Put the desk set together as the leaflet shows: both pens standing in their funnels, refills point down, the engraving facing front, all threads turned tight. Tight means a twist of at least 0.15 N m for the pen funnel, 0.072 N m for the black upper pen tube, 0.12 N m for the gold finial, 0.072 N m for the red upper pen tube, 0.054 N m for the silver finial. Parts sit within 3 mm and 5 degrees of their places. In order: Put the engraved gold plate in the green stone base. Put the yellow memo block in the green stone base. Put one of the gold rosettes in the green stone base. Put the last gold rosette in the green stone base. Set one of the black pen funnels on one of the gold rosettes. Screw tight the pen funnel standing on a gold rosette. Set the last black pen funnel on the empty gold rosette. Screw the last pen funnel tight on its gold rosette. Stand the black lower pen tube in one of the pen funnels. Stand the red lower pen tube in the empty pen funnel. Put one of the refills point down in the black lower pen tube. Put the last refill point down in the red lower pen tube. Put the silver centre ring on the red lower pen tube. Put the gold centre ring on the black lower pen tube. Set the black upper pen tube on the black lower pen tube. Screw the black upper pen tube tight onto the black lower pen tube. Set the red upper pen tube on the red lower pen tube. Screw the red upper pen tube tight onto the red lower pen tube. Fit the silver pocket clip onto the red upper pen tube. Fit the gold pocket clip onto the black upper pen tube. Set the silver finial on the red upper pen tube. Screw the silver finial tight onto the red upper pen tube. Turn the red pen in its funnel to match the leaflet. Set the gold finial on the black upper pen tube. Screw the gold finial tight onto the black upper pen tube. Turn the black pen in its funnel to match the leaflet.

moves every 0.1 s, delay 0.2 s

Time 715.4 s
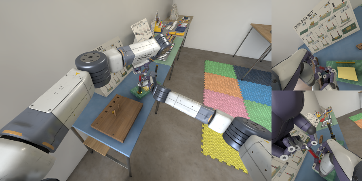C545 R506615387422544545551501586002t516533607i519555609m506545563r490543556l478542551e592593289 L506601385502600499594498467001t518466606i519444608m507456568r490460560l479460555e466553326 E512544

L500500501501540500500t501486492i503514491m500500497l500499498
L500501501501538500500t501484491i504516489e462495500
L500501501501533499500t501481489i504518487m500499498r499499499
L500500500500529499500t502479487i505520485l500499499
L500500501500527499500t502477485i505522483r499499499
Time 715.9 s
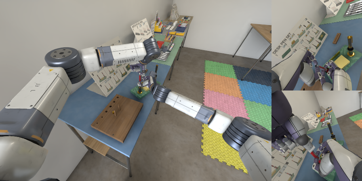C545 R506614387422544545551500586002t517533608i519555609m506545563r490543556l478542551e592593289 L506600386502600500544499410001t518466606i519444608m507456564r490459557l479459552e440550328 E512544

L500501501501525499500t502479487i505521485r500499499
L500500500501519500500t502478486i505521484r500498499
L500501500500512500500t502477485i505522483
L500501500500509499500t502479486i505521484m500500499
L500501500500508499500t502478485
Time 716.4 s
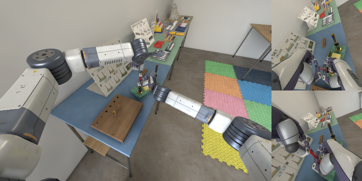C545 R506615387422544545551500586002t517533608i519555609m506545563r490543556l478542551e592593289 L506600386502600500506499400002t518466607i519444608m507455563r490457556l478458551e430551326 E512544

L500501500500508500500t502477484i505522482
L500501501500510500500e492499498
Rt503520486i506476478 L500501501500516500500
R500500500 L500501500500522500500
L500501500501526499500
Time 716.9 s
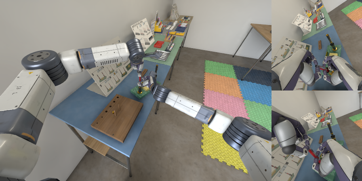C545 R506615387422544545551500586002t517533608i519555609m506545563r490543556l478542551e592593289 L506601386502600499485500401002t519466607i519444608m507455562r490457556l478458551e426552325 E512544

L500501500501527499500
L500501500500526500500
L500501501500526500500e492504498
L500501500501527499500
L500501500501527499500
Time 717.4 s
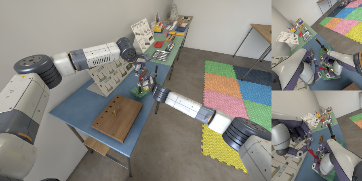C545 R506615387423544545551500586002t517533608i519555609m506545563r490543556l478542551e592593288 L506601386502600499441500420001t519466607i519444608m507455562r490457556l478458551e420555324 E512544

L500501500500527499500
L500501500500527500500
L500501500501527500500
L500501500501527500500
L500501499500526500500
